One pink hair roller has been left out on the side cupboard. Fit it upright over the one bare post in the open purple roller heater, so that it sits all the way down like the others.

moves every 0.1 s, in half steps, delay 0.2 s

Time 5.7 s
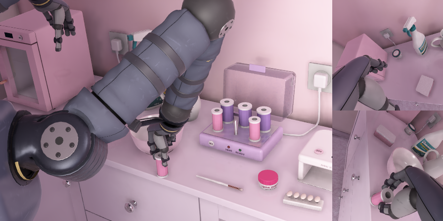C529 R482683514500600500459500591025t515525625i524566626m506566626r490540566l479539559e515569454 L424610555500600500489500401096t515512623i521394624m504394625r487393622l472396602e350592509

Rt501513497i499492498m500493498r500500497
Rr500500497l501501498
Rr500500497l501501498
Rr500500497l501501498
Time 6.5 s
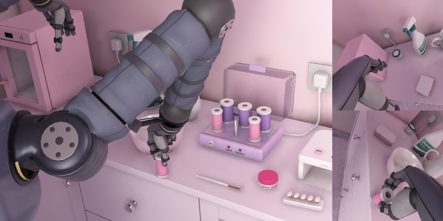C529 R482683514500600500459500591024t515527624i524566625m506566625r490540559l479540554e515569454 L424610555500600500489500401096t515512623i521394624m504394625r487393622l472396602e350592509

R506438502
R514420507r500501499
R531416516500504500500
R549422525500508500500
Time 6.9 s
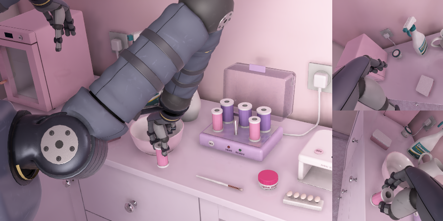C529 R483673515500600500459500591024t515527624i524566625m506566625r490541557l478541552e514564450 L424610556500600500489500401096t515512623i521394624m504394625r487393622l472396602e350592509

R566436534500510500500r499501499l500501499e512494461 L500500500
R576452538500510500500e519510473
R584466543500510500500e521522487
R588474545500510500500e520528499
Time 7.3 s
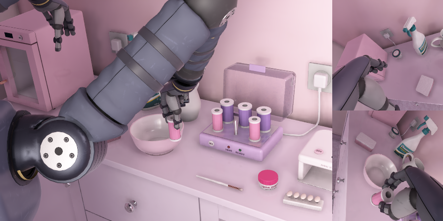C529 R495657520500600500465500594024t515527624i524566625m506566625r490542556l478542551e514558439 L424609555500600500489500401096t515512623i521394624m504394625r487393622l472396602e350592509

R588484545500510500500e520532509
R588492545500510498500e517534517
R584500543500510498500
R580506540500510498500
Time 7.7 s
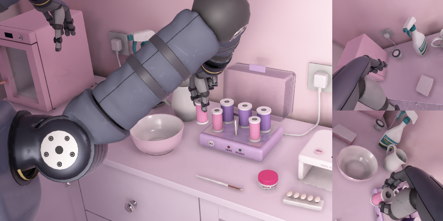C529 R514653530499600500472500596024t515527624i524566625m506566625r490542556l478542551e519564438 L424609555500600500489500401096t515512623i521394624m504394625r487393622l472396602e350592509

R568510536500508500500
R555514529502506500500
R537518518
R523518511
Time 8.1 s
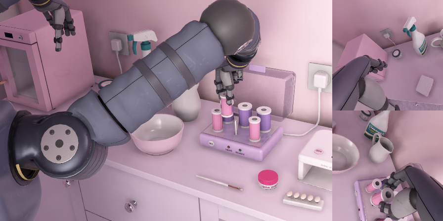C529 R530654538499600499478500598024t515527624i524566625m506566625r490542556l478542551e522572444 L424610555500600500489500401096t515512623i521394624m504394625r487393622l472396602e350592509

R512510507t502514496m499495498r500501500
hold
hold
hold
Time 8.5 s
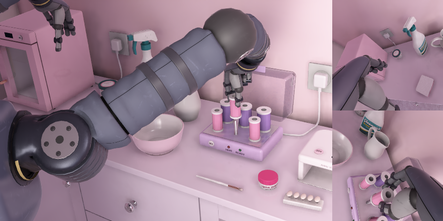C529 R535657540500600500479500598023t515527624i524566625m506566625r490543556l478542551e523578447 L424610555500600500489500401096t515512623i521394624m504394625r487393622l472396602e350592509

hold
hold
R498504498
R498510498
R498514498
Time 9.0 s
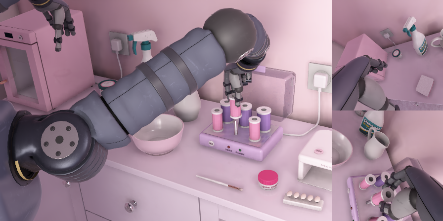C529 R535657540500600500479500598023t515528624i524566625m505566625r490543556l478542550e523578447 L424610555500600500489500401096t515512623i521394624m504394625r487393622l472396602e350592509

R498516500
R498520500
R500524500
R500530500
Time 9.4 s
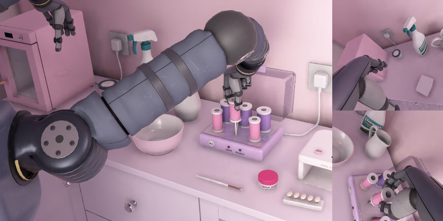C529 R534661540500600500479500598023t515528624i524566625m505566625r490543556l478542550e523579448 L424610555500600500489500401096t515512623i521394624m504394625r487393622l472396602e350592509

R500534498
R500530498
R500528500
R500522500
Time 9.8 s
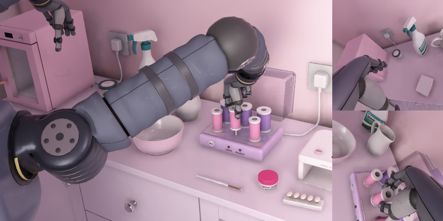C529 R534667540500600500479500598023t515528624i524566625m505566625r490543556l478542550e524582449 L424610555500600500489500401096t515512623i521394624m504394625r487393622l472396602e350592509

R498514500
R498508500
R500506500
hold
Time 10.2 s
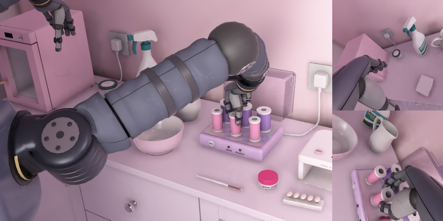C529 R534672540500600500479500598023t515528624i524566625m505566625r490543556l478542550e524585450 L424610555500600500489500401096t515512623i521394624m504394625r487393622l472396602e350592509

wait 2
Rt501506499i499496499m500497499
Rt501500500i500500501m500499500
Rt500499500i500502500m500502500
Rt500498500i500503500m500503500
Rt500497500i500504500m500504500
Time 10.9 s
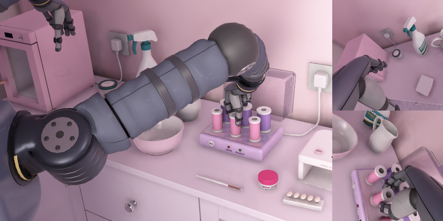C529 R534672540500600500479499598025t515526624i524567626m505566625r490543556l478542550e525585450 L424609555500600500489500401096t515512623i521394624m504394625r487393622l472396602e350592509

Rt500495500i500505500m500505500r500499502l500499501
Rr500497503l501498505
Rr500498506l500498504
Rm501501500r500499504l501498506
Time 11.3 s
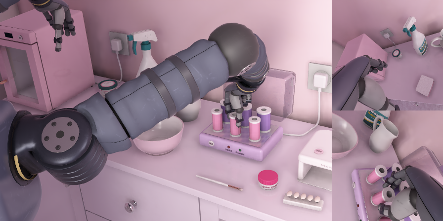C529 R534672540500600500479500598034t515522624i524572626m505571625r490542557l478541551e525585450 L424610555500600500489500401096t515512623i521394624m504394625r487393622l472396602e350592509

hold
R498492500r500500502l501499504
R498480500r500500502
R498462498r500500502
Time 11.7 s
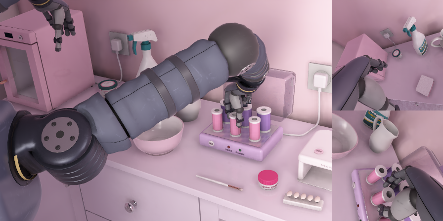C529 R534672540500600500479500598037t515521624i524573626m506573625r490540562l479539558e525585450 L424610555500600500489500401096t515512623i521394624m504394625r487393622l472396602e350592509

R498446498r500500502e497472486
R496432494r500500502e495464480
R491424485r500500502e491454473
R483426477e492450464
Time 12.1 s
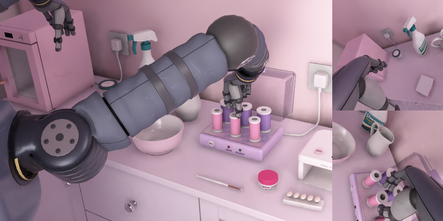C529 R534663540500600501479499598037t515521624i524573626m506573625r490540564l479539559e524581448 L424609555500600500489500401096t515512623i521394624m504394625r487393622l472396602e350592509

R476434467e492450458
R472450460e492456458
R476466465e492466464
R483482477498500500500e495480476
